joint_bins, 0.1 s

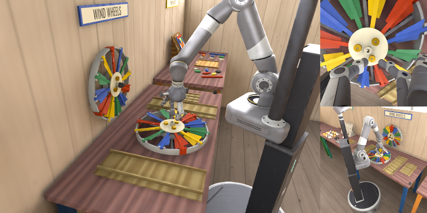R joints -15 22 20 127 -26 38 62, 413 223 915, 2 -2 -100, 91 -40 3, 28, tips 0 -27 176, 30 121 161, 0 24 178, -30 124 157. Torso joints 769. Base. Camera -291 1059 1520, 63 -63 -46, -70 -71 2

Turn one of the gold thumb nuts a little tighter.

133 130 134 126 124 130 102 49 128 128 128 128 127 129 128 128 128 128 128 128 128 128 128 128
